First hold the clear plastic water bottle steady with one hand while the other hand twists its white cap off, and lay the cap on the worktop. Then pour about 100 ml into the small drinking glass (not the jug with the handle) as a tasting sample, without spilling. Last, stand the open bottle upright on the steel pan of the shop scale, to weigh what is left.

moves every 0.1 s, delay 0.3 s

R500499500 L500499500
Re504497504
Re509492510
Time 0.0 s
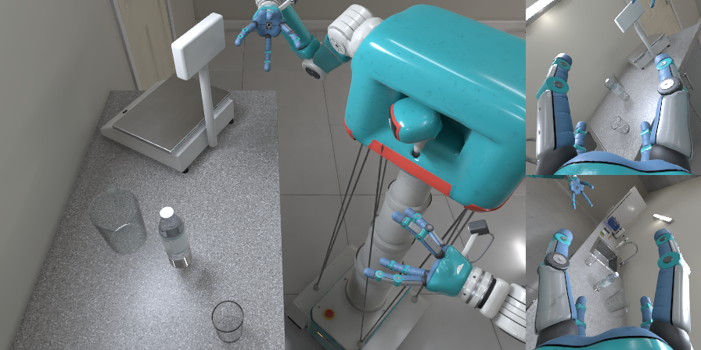C550 R505636475498507400400496501126t500427623i572500623m500572623r428500623e548691536 L557651345422506562562495578126t500573623i573500623m500427623r427500623e651694332

R501499501e512489513
R500499500t500505500i495500500m500495500r505500500e512488512 Lt500495500i495500500m500505500r505500500
R498500498498501498500e510492508 L497499500498501499500t500488500i488500500m500512500r512500500
R494502495496502495500t500504500i496500500m500496500r504500500e508498503 L493501499496502498500t500488500i488500500m500512500r512500500
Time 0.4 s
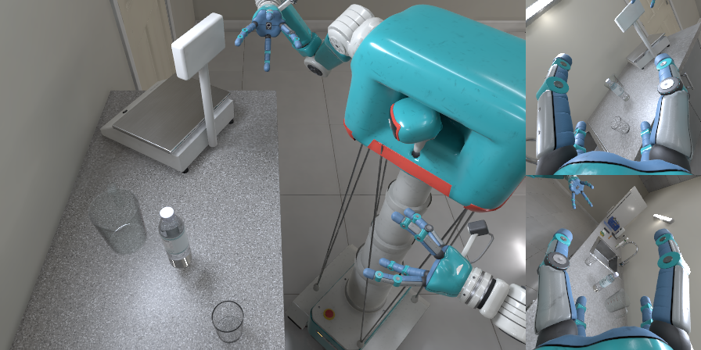C550 R505636475498507400400496501126t500427623i572500623m500572623r428500623e550689539 L556652345422506562562495578126t500573623i573500623m500427623r427500623e651694332

R488505490493503491500t500504501i494500502m500494502r506500502e505505496 L487502499492504497500t500491500i489500500m500511500r511500500
R483507485490505487500t500517503i474500503m500474503r526500503e504511489 L481503498489505496500t500494500i489500500m500511500r511500500
R478510481486506483500t500503501i494500501m500494501r506500501e505516484 L477505498487506494500t500495500i489500500m500511500r511500500
R475512477484507480500t500513501i479500500m500479500r521500500 L475505499485507493500t500495500i489500500m500511500r511500500
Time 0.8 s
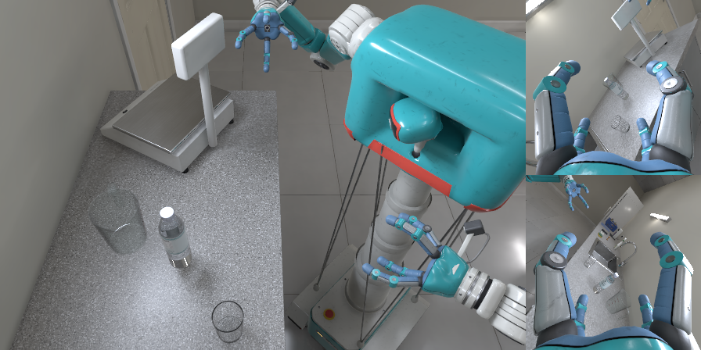C550 R503637473497502400400502503121t500433623i567500624m500567624r433500624e555686542 L554652345423510564564497577108t500561623i561500623m500439623r439500623e649693330

R474514475483508479500t500492498i513500497m500513497r487500497 L474505499484508494500t500494500i489500500m500511500r511500500
R475515474483509478500 L475505500484508494500t500493500i489500500m500511500r511500500
R476517473483509478500 L476505502484507493500t500492500i488500500m500512500r512500500
R478519472482508478500 L477505503484507493500t500491500i495500500m500505500r505500500
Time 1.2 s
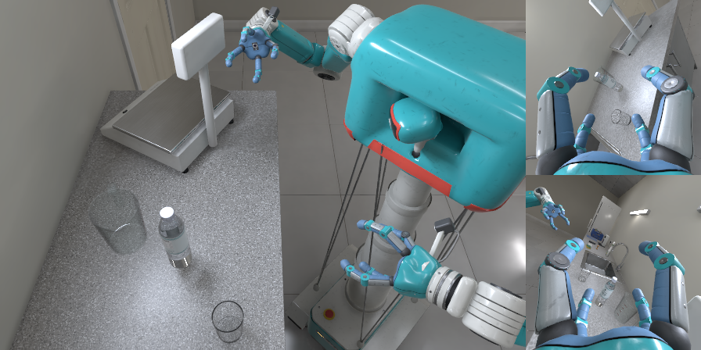C550 R493641464485483402405530509091t500445626i549500626m500549626r451500626e556692536 L544655344432530567571507570089t500554624i548500623m500452623r452500623e639684322

R480520472482508477500t500499499 L478505505485507494500t500491500i495500500m500505500r505500500
R481522471483509477500e510512477 L479505507485507494500t500489500
R484524470483509478500e509511476 L480505509484507494500t500490498i482500495m500518495r518500495
R486527469482508478500e509511473 L481504511484508493500t500497500i499500500m500501500r502500500
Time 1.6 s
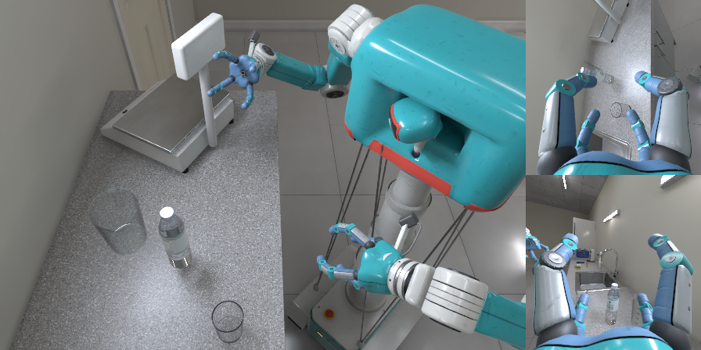C550 R481650452465466413422563507116t500435624i565500624m500565624r435500624e559700524 L534658345444552564580515558068t500544624i538500624m500462624r462500624e626671318

R487529468482508477500e507510473 L482504512484508493500t500499500
R489531466483508477500e500507480 L483505514484507494500
R492533466482508478500e496506482 L485505516485507494500i503500500m500497500r496500500
R494536466482508478500e501508471 L487505519485508494500
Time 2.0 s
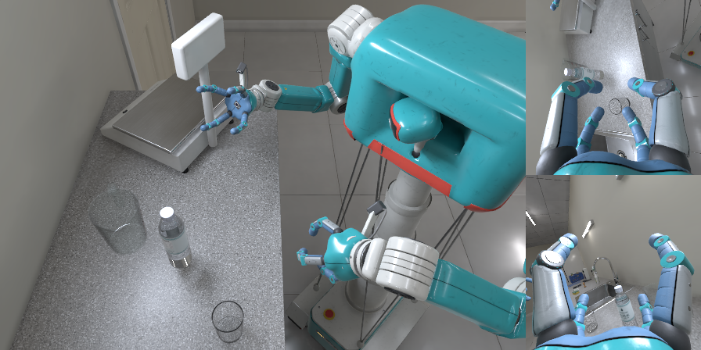C550 R474661438442461429449586495117t500435623i565500623m500565623r435500623e563706512 L525662349457572555588519544051t500535623i530500622m500470622r471500622e613660318

R496538464483508477500e506508460 L487505520484507494500
R498540462483508477500e512506452 L488505521484507494500
R500541462483508477500e513503450 L490505523484508493500
R501542462483508477500 L490505524484508493500
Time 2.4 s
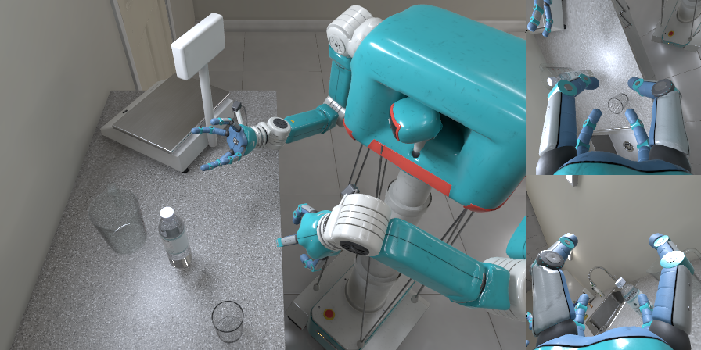C550 R469677423422468447478594474117t500435623i565500623m500565623r435500623e563710501 L518665356470587540594519529056t500535623i534500623m500466623r466500623e601650323

R501542463483508478500e500499460 L491505526485507494500
R502539464484507480500e487499472 L492505526485507494500
R503533470487506483500e485499478 L493505523486507495500
R502527477490505486500e487499482 L494503520489505496500
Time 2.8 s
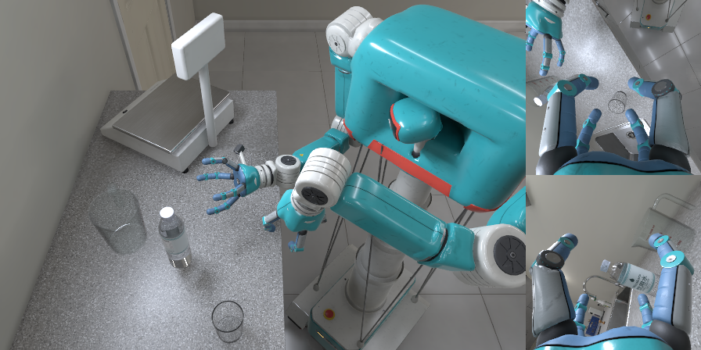C550 R469696406408486464506587451117t500435623i565500623m500565623r435500623e568711480 L514668366483596520598514513056t500535623i534500623m500466623r465500623e590641332

R502518484493503490500e490499488 L496502515492503497500
R502510490496502494500e493499493 L498501509495502498500
R501504497498501497500 L500500504
hold
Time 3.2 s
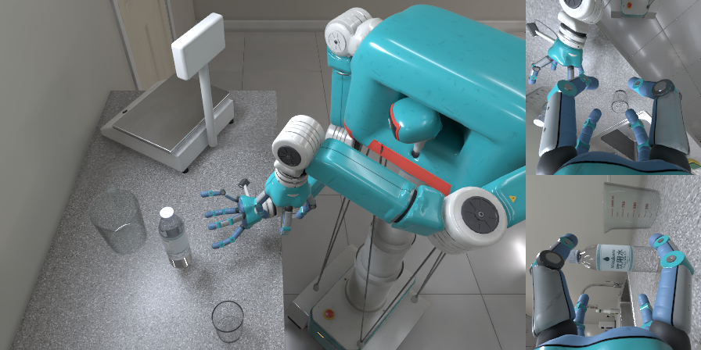C550 R469711394404502473520573435117t500435623i565500623m500565623r435500623e562711469 L511671375492600503600508503056t500535623i534500623m500466623r465500623e581635344

hold
hold
R500499501
hold
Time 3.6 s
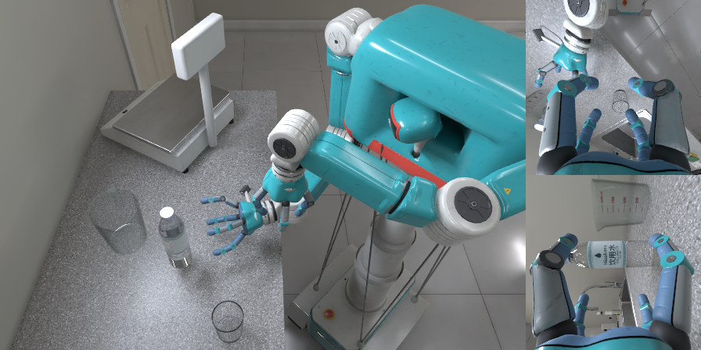C550 R469713393403505474522571433117t500435623i565500623m500565623r435500623e561710467 L511671376493600500600507501056t500535623i534500623m500466623r465500623e579634348

L501498501
L501497502
hold
hold
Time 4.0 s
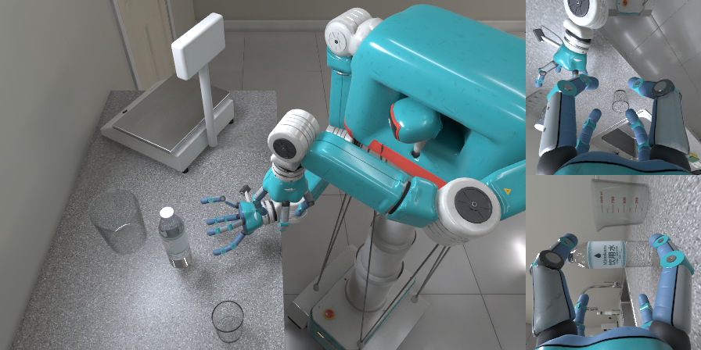C550 R469713393403505474522571433117t500435623i565500623m500565623r435500623e561710467 L511671376493600500600507501056t500535623i534500623m500466623r465500623e579634347

hold
R497499499t500507500i496500500m500496500r504500500
R491500497
R484501494i496500500m500496500r504500500 L500499500
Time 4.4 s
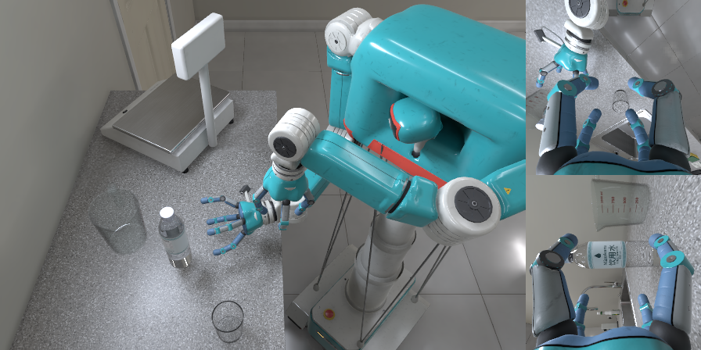C550 R469713393403505474522571433117t500435623i565500623m500565623r435500623e561710467 L511671376493600500600507501056t500535623i534500623m500466623r465500623e579633348

R478502491i496500500m500496500r504500500
R474503489i496500500m500496500r504500500
R471503488t500501500i496500500m500496500r504500500
R473502489t500502500i496500500m500496500r504500500
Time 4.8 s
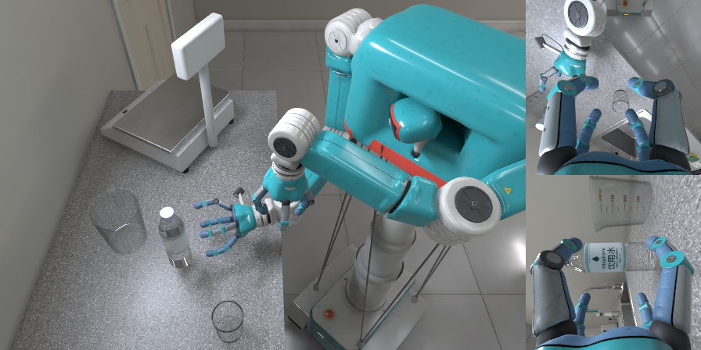C550 R464714391403505475522571433106t500441623i561500623m500561623r439500623e557710466 L511671376493600500600507501056t500535623i534500623m500466623r465500623e579633348

R476502491t500503500i496500500m500496500r504500500
R483501493t500503500i496500500m500496500r504500500
R490500496t500503500i496500500m500496500r504500500
R495499499t500503500i496500500m500496500r504500500
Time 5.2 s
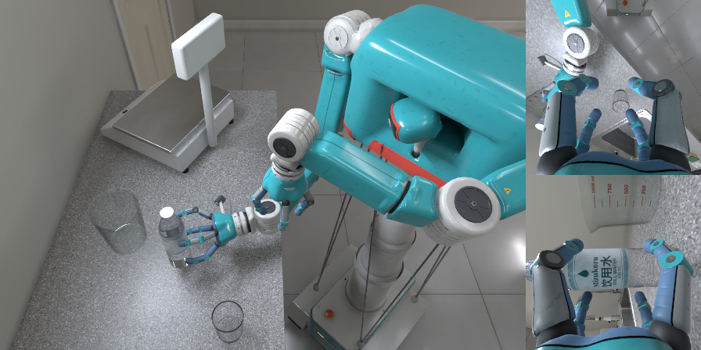C550 R452715386403505475521571433100t500443623i556500623m500556623r444500623e546708460 L510671376493600500600507501056t500535623i534500623m500466623r465500623e579633348

R499498500t500503500i495500500m500496500r505500500
Rt500503500m500495500r505500500
Rt500503500i500500499m500495500r505500500
Rt500503500i501500500m500495500r505500500
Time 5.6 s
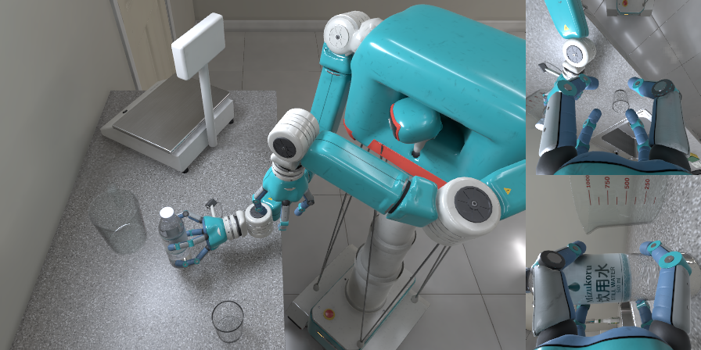C550 R447716384403505475521571433091t500447623i552500623m500552623r448500623e540707457 L511671376493600500600507501056t500535623i534500623m500466623r465500623e579633348

Rt500503500m500495500r505500500
Rt500499500m500500499r505500500
Rm500501500r501500500
Rt500509500i486500500m500487499r512500499
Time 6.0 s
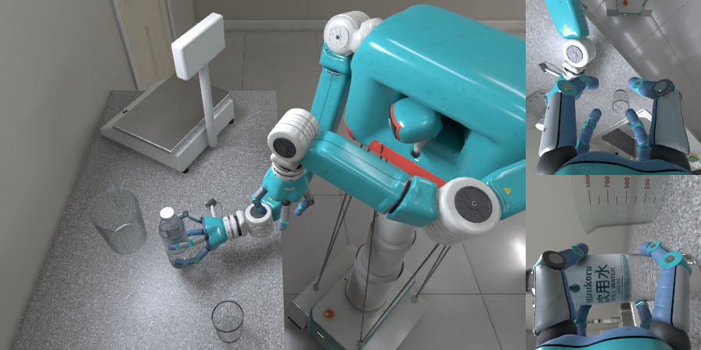C550 R447716384403505475521571433084t500450623i552500623m500547623r454500623e540707457 L510671376493600500600507501056t500535623i534500623m500466623r465500623e579633348

Rt500520498i472500496m500473495r525500494
Rt500527495i463500491m500465489r534500489
Rm500468490
Ri467500492
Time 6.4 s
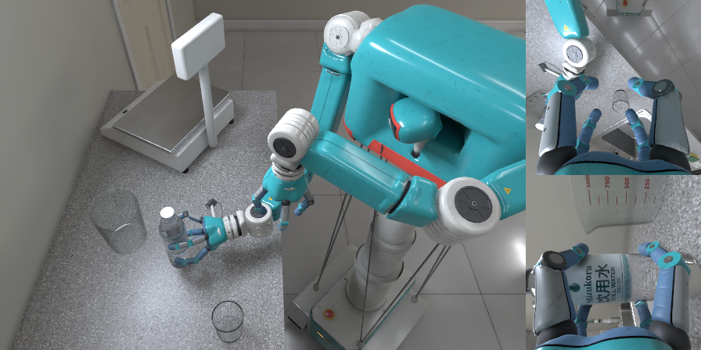C550 R447716384403505475521571433079t500451623i549500623m500544623r457500623e540707457 L510671376493600500600507501056t500535623i534500623m500466623r465500623e579633348

Rr530500491
Rt500522496
R502498500
hold
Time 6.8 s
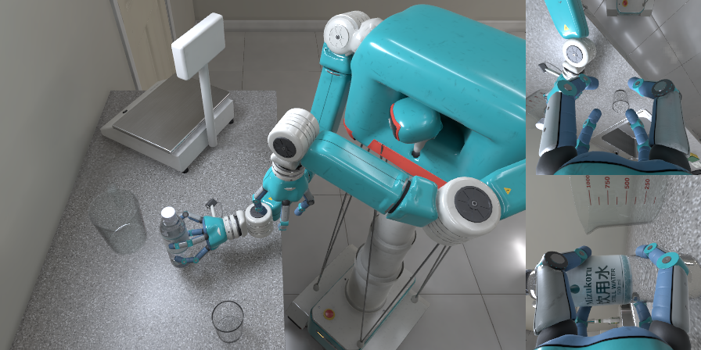C550 R447716384403505475521571432073t500454623i546500623m500541622r460500622e540707457 L511671376493600500600507501056t500535623i534500623m500466623r465500623e579633348

hold
hold
R500496501
R502493501500499500500
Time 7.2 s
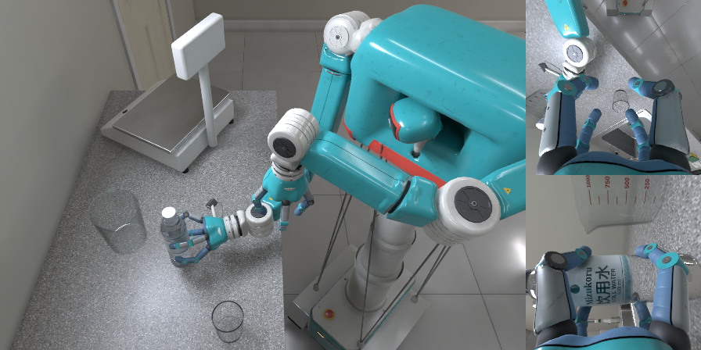C550 R448716384403505475521571433073t500454623i546500623m500541622r460500622e541707457 L511671376493600500600507501056t500535623i534500623m500466623r465500623e579633348

R508490500
R517488498500497501500
R530489497500495502500
R540490496500493502500i468499492r530499491
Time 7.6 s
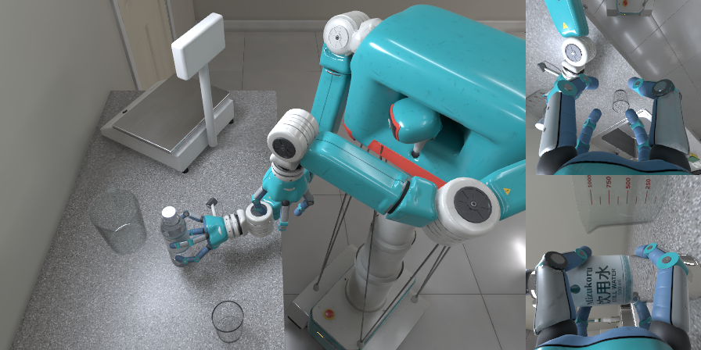C550 R448715384404506474522571433072t500455623i546500623m500541622r460500622e541707458 L510671376493600500600507501056t500535623i534500623m500466623r465500623e579633348

R547492495500492502500i468499492r530499491
R550494494500492502500i468499492r530499491
R551495494500492502500i468499492r530498491
R551494494500492502500i468498492r530498491
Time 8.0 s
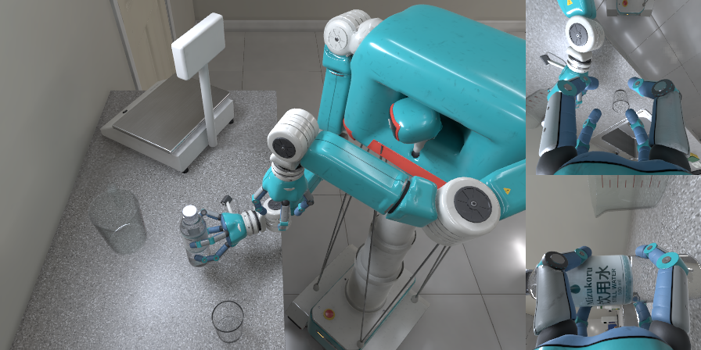C550 R462711382406504466526571435072t500455623i546500623m500541622r460500622e549709461 L510671376493600500600507501056t500535623i534500623m500466623r465500623e579633348

R551495494500492502500i468498492r530498491e519502518
R551495494500491502500i468498492r530498491e510502519
R546496495500492502500i468498492r530498491e510501517
R540496495500493501500i468498492r530498491e512500512
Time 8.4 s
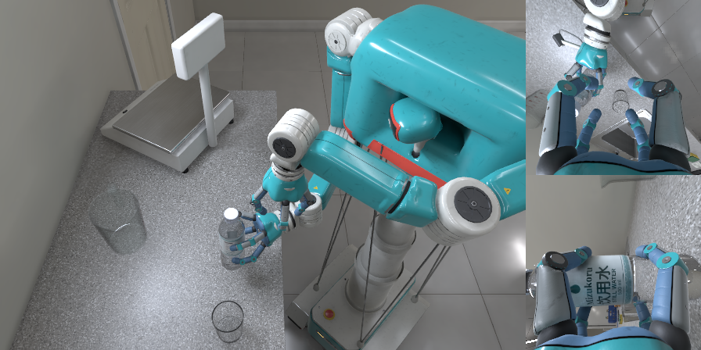C550 R485710379411502454532572439072t500455623i546500623m500541622r460500623e562710468 L510671376493600500600507501056t500535623i534500623m500466623r465500623e579633348

R530497496500495501500i468498492r530498491
R519497498500497501500i468498492r530498491
R509498500i468498492r530498491
Ri468498492r530498491
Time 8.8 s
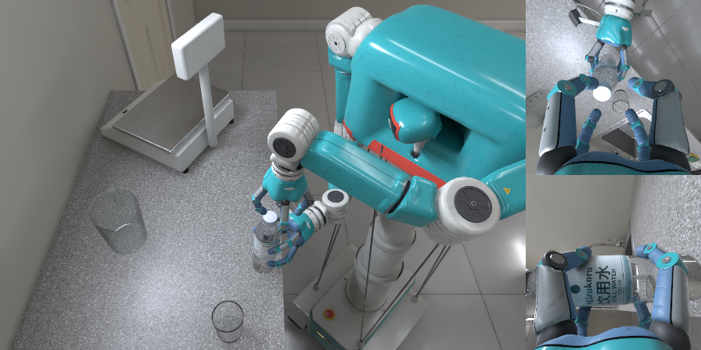C550 R504710376417500444538573443072t500455623i546500623m500541622r460500623e567711475 L510671376493600500600507501056t500535623i534500623m500466623r465500623e579633348

Ri468498492r530498491
Ri468498492r530498491
Ri468498492r530498491
Ri468498492r530497491
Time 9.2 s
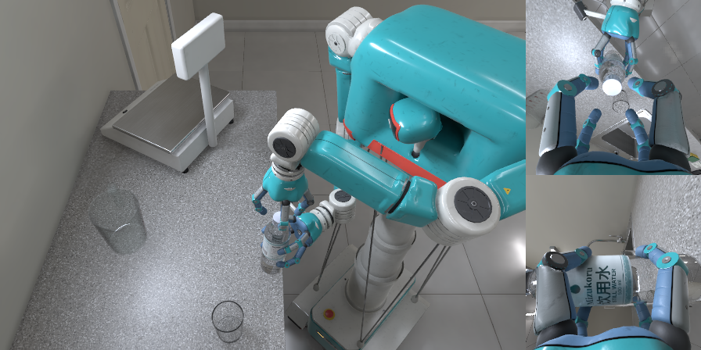C550 R508710376418499443538573444072t500455623i546500623m500541622r460500623e569711476 L510671376493600500600507501056t500535623i534500623m500466623r465500623e579633348

Ri468497492r530497491
Ri468497492r530497491
R500497501i468497492r530497491
Ri468497492r530497491
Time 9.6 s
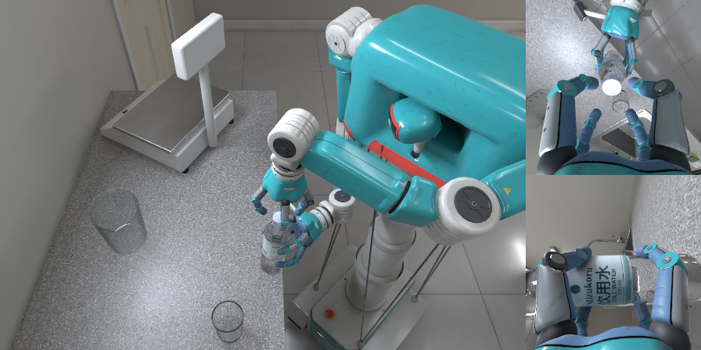C550 R508710376418499443538573444072t500455623i546500623m500541622r460500623e569711476 L510671376493600500600507501056t500535623i534500623m500466623r465500623e579633348

Ri468497492r530497491
Ri468497492r530497491
Ri468497492r530497491 L501500501500501500500t500495500i495500500m500505500r505500500
Ri468497492r530497491 L501502501
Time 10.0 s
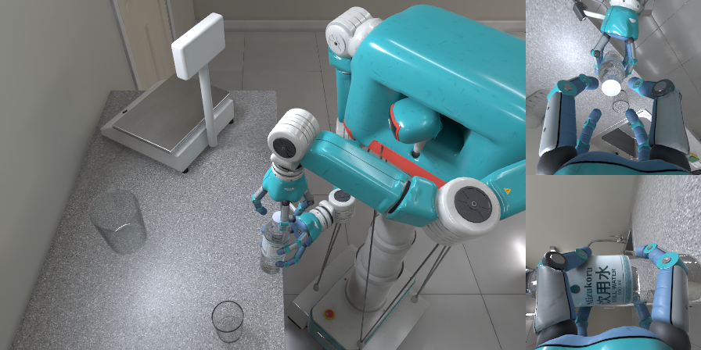C550 R507709376418499443538573444072t500455623i546500623m500541622r460500623e569711476 L510671376493600500600507501056t500535623i534500623m500466623r465500623e579633348

R501498500i468497492r530497491 L500505502t500495500
Ri468497492r530497491 L500509502500501500500t500495500i495500500m500505500r505500500
Ri468497492r530497491 L499512502t500495500i495500500m500505500
Ri468497492r530497491 L499513502499502500500t500495500r504500500
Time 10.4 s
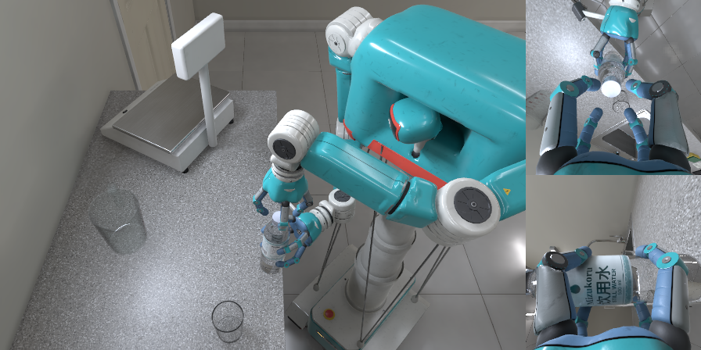C550 R507709376418499443538573444072t500455623i546500623m500541622r460500623e569711476 L510672376493600500600507500048t500530623i531500623m500469623r469500623e579634348

Ri468496492r530496491 L500511502t500495500i495500500m500505500r505500500
Ri468496492r529496491 L500507502t500495500i495500500m500505500
Ri468496492r529496491 L500503502t500495500i495500500m500505500r505500500
Ri468496492r530496491 Lt500500499i495500500m500505500r505500500
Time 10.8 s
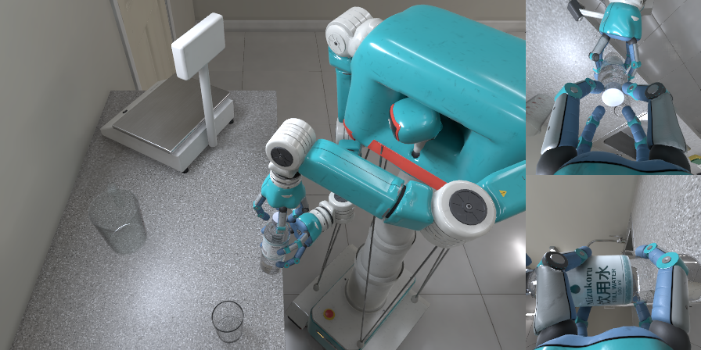C550 R508710376418499443538573444072t500455623i546500623m500541622r460500623e569711476 L510678377493600500600507498037t500524623i526500623m500474623r473500623e579636348

Ri468496492r530496491 Lt500501500i495500500m500505500r505500500
Ri468496492r530496491 L501499500i498500500m500505500r505500500
Ri468496492r530496491 Lt500493497i491500496m500509496r509500496
Ri468496492r530496491 Lt500479489i471500482m500528482r528500483
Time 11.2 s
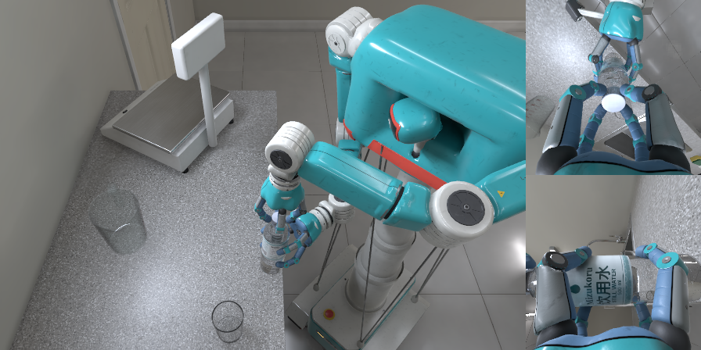C550 R507710376418500443539573444072t500455623i546500623m500541622r460500623e569711476 L510679377493600500600507498029t500522623i521500623m500479623r479500623e579637349

Ri468496492r530496491 Lt500469479i459500465m500539465r540500466
Ri468496492r530496491 Lt500475485i465500474m500534475r534500475
Ri468496492r530496491 Li466500475
Ri468496492r530496491 Lt500473482i462500470m500536471r537500471
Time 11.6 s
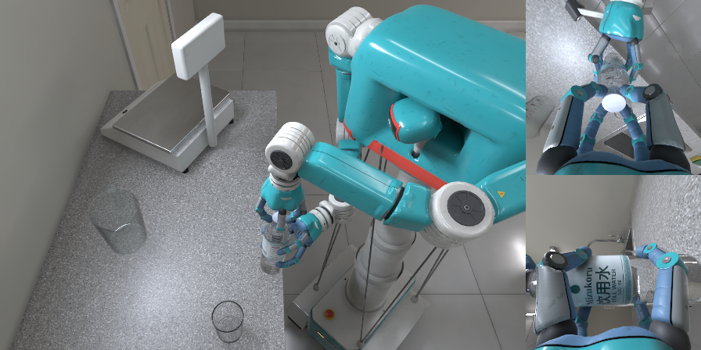C550 R508710376418500443538573444072t500455623i546500623m500541622r460500623e569711476 L510680377493600500600507498025t500520622i519500622m500482622r481500622e579638349

Ri468496492r530496490 Lt500476485i466500475m500533476r533500476
Ri468496492r530496490 L501498501501494500500
Ri468496492r530496490 L501498501501484500500
Ri468496492m500471491r530496491 L501498501502470501500t500474484i464500473m500535474r535500474
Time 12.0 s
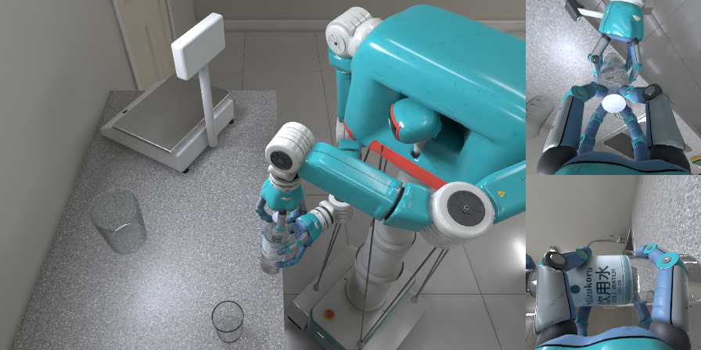C550 R507709376418500443538574444072t500455623i546500623m500541622r460500623e569711476 L510680377493600500600507498024t500520622i519500622m500483622r482500622e579638349

Ri468496492r529496491 L501498501503456501500t500471480i461500467m500537468r538500468
Ri468495492m500472492r528495491 L501498500503448501500t500468477i458500462m500539464r541500463
Ri468495492m500474493r528495492 L501498500503445501500t500467475i458500460m500540462r542500461
Ri468495492r528495492 L501498500503444501500
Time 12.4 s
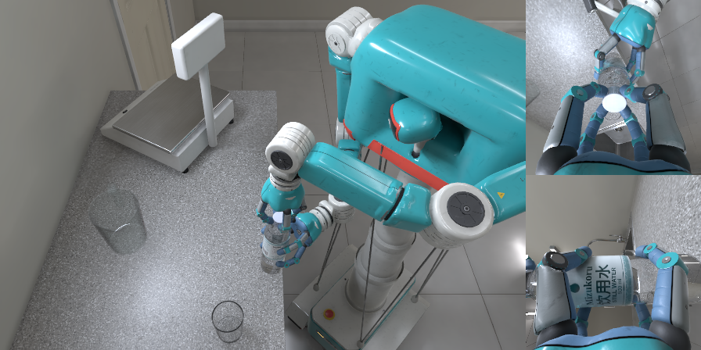C550 R507709376418500442539573444070t500455623i546500623m500539622r461500622e569711476 L510680377493600500595507530023t500520622i518500622m500484622r482500622e579638349

Ri468495492r528495491 L501498500504444500500t500468477i459500464m500538466r540500464e500507503
Ri468495492r528495491 L501498501504445501500t500473483i464500473m500532475r535500473
Ri468495492m501474492r528495491 L501498501503446501500t500475485i467500476m500530478r533500476
Ri468495492m501474492r528495491 L501497501503446500500e499507505
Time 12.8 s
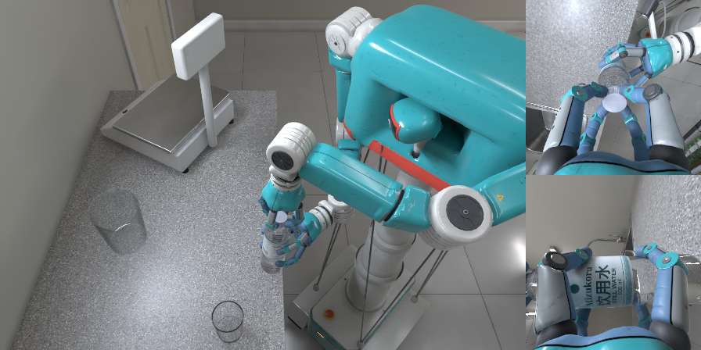C550 R507709376418500443539573444070t500455623i546500623m500539622r461500623e569711477 L510680377493600500543503590023t500521622i518500622m500484621r482500622e579640349

Ri468495492m501474492r528495491 L501498502503446500500i466500476e499503503
Ri468495492m501474492r528495491 L501498502503446501500t500473483i464500473m500532476r535500474
Ri468495492m501474492r528495491 L501497501502446501500t500470480i461500468m500536471r538500469
Ri468495492m501474492r528495491 L501498501503445500500t500467476i459500462m500538465r541500463e499496500
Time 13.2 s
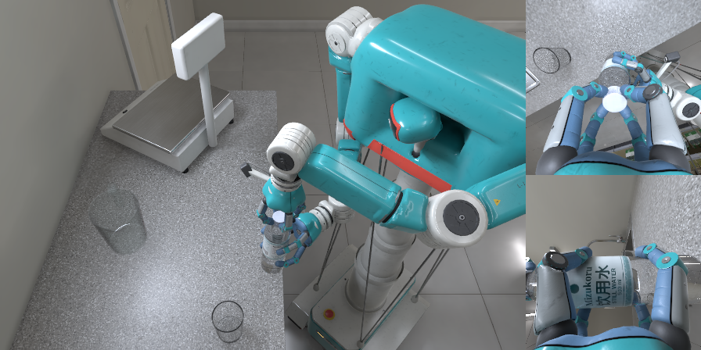C550 R507709376418500443539573444070t500455623i545500623m500539622r461500623e569711476 L510680377494600501464497593024t500521622i518500622m500484622r482500622e579643350

Ri468495492m501474492r528495491 L500498502503445501500t500466475i458500460m500540463r542500461
Ri469495492m501474492r528495491 L500498502503446501500
Ri469495492r528495491 L500498502503446501500e500500501
Ri469494492r528494491 L500497501503446500500
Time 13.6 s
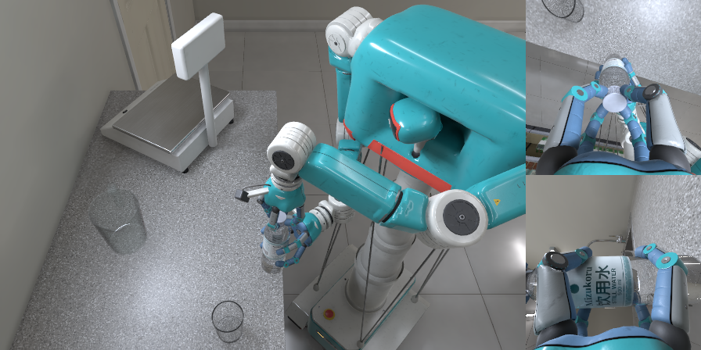C550 R507709376418500443539573444070t500455623i545500623m500539622r461500623e569711476 L510679377493600500407494536023t500521622i518500622m500484621r482500622e579643350

Ri469494492m501475493r528494491 L500497501503446500500
Ri469494492m501475493r528494491 L500498501503446501500e499498500
Ri469494492m501475493r528494491 L500498501503446501500
Ri469494492m501475493r528494491 L500497500503452501500
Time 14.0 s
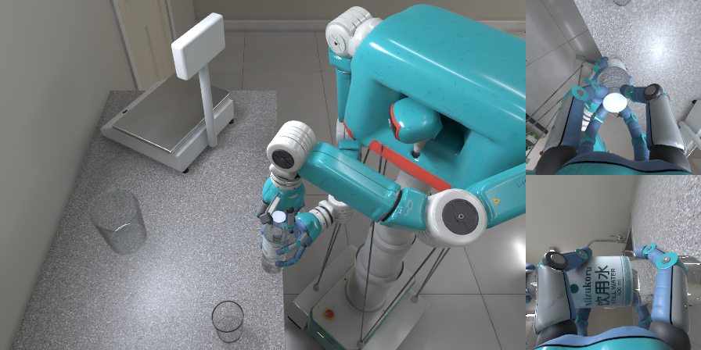C550 R507709376418500443539573444070t500455623i545500623m500539622r461500623e569711476 L510679377493600500410494457023t500521622i518500622m500484621r482500622e579643351

Ri469494492m501475493r528494491 L500498501502463500500
Ri469494492m501475493r528494491 L500498501502476500500
Ri469494492m501475493r528494491
Ri469494492m501475493r528494491
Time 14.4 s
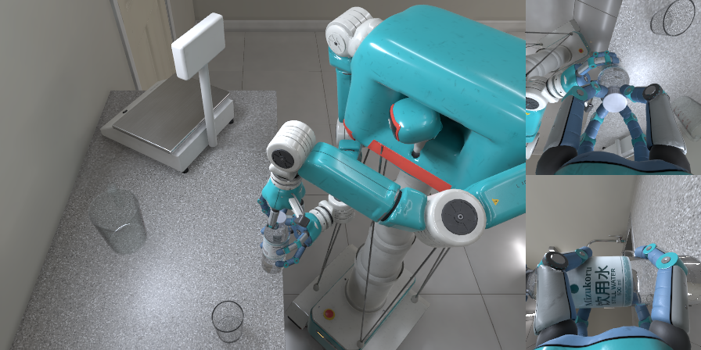C550 R507709376418500443539573444070t500455623i545500623m500539622r461500623e569711476 L510679377493600500463497407023t500521622i518500622m500484621r482500622e579643351

Ri469494492m501475493r528494491
Ri469494492m501475493r528494491
Ri469494492m501475493r528494491 Lt500481490i473501484m500524486r526501485
Ri469494492m501475493r528494491 Lt500499500i499500500m500501500r501500500
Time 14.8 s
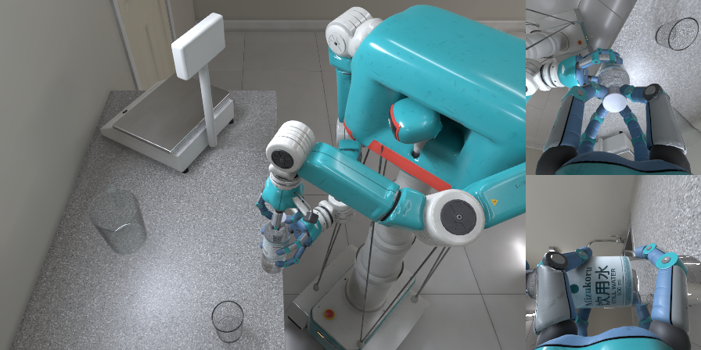C550 R507710376418500443539573444070t500455623i545500623m500539622r461500623e569711476 L510679377493600500477499403023t500521622i518500622m500484621r482500622e579644351

Ri469494492r528494491 Lt500501500i501500500m500499500r499500500
Ri469494492m501476493r528494491 Lt500502500i502500500m500498500r498500500
Ri469494492m501476493r528493491 Lt500503499i502500499m500498499r497500499
Ri469493492m501476493r528493491 Lt500503499i502500499m500497499r497500499
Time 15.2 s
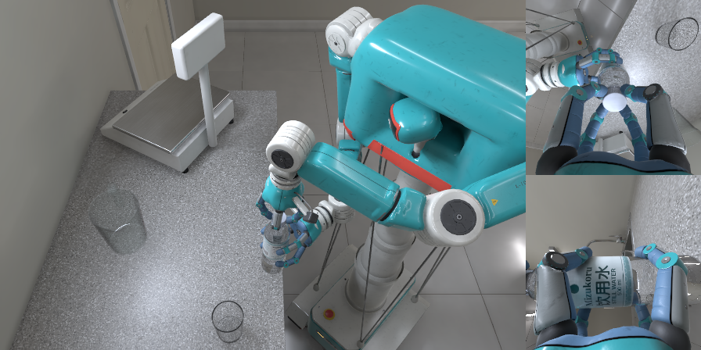C550 R507710376418500443539573444070t500455623i545500623m500539622r461500623e569711476 L510679378493600500477499403026t500522623i520500623m500483622r481500623e579644351

Ri469493492m501476493r528493491 Lt500502500r497500500
Ri469493492m501476493r528493491 Lt500499500
Ri469493492m501476493r528493491 L501498501499506500500t500499500
Ri469493492m501476493r528493491 L501498501498516500500
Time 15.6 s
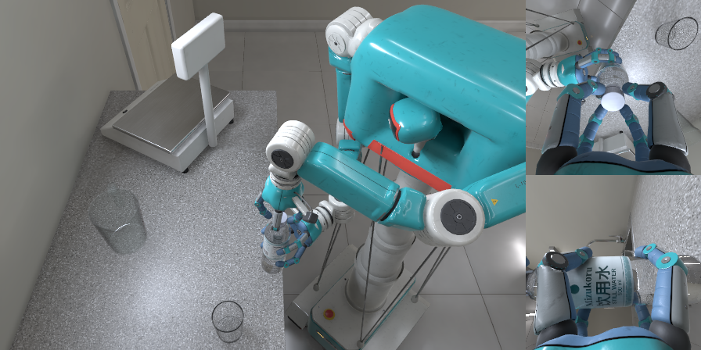C550 R508710376418500443539573444070t500456623i545500623m500539622r461500623e569711476 L510679377493600500477499403033t500526622i524500623m500480622r478500622e579644351

Ri469493492r528493491 L501499500498530500500
Ri469493492r528493491 L501499500498544500500
Ri469493492r528493491 L501499500497551500500
Ri469493492r528493491 L501498501496553500500m500501500
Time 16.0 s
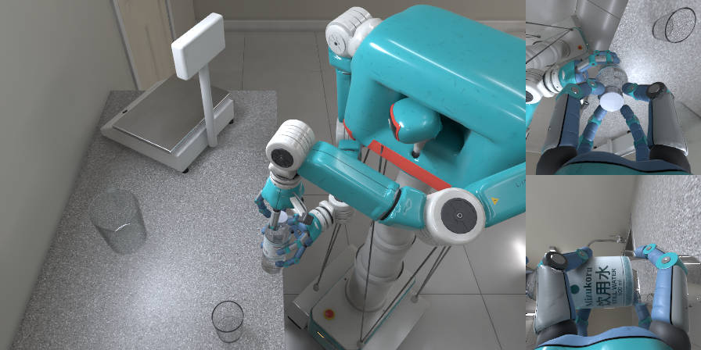C550 R508710376418500443538573444069t500456622i545500623m500539622r461500623e569711476 L510679377493600499460497408033t500525622i524500622m500478622r477500622e579643351

Ri469493492r528493491 L501498501496554499500
Ri469493492r528493491 L501499500496554499500m500502500e500496499
Ri469493492r528493491 L501499500497554500500
Ri469493492r528493491 L501499500497554500500m500503500
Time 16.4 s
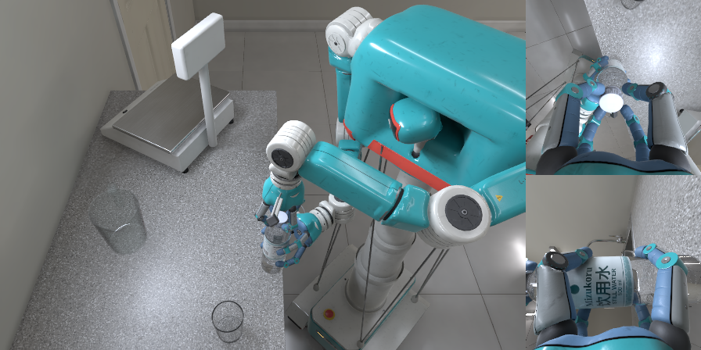C550 R507710376418500443538574444069t500456622i545500623m500539622r461500623e569711476 L510679377493600500408493462034t500525622i524500622m500477622r477500622e579640349

Ri469493492m501477494r528493491 L501498500496554500500m500503499
Ri469493492m501477494r528493491 L501498501497554499500
Ri469493492m501477494r528493491 L501498501497554499500m500503499e500498500
Ri469493492r528493491 L500499501497554500500
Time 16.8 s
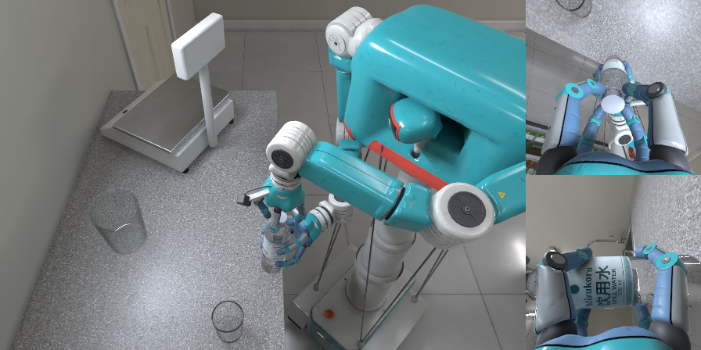C550 R507710376418500443538573444070t500456622i545500623m500539622r461500623e569711476 L510679377493600500409494541034t500525622i524500622m500478622r477500622e579638348

Ri469493492r528493491 L501499501496554500500
Ri469493492r528493491 L501498500496554500500
Ri469493492r528492491 L501498501497554499500
Ri469492492r528492491 L501499501497554499500m500501499
